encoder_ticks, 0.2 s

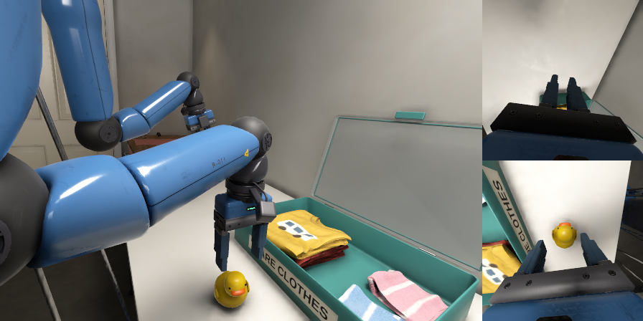R joints -25 -13 114 0 -101 -65, 328 -102 897, 0 0 -100, -100 0 0, 68. L joints 25 -1 125 9 -106 -111, 443 348 1030, 34 0 -94, 94 0 34, 20. Torso joints 793. Base. Camera 124 -422 1169, 51 83 -22, 86 -51 6
1769,1900,3347,2048,896,1306,68,2331,2039,3466,2147,846,782,20,793,0,0,2048

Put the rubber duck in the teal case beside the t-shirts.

1768,1899,3345,2048,898,1315,68,2331,2039,3466,2147,846,782,20,793,0,0,2048
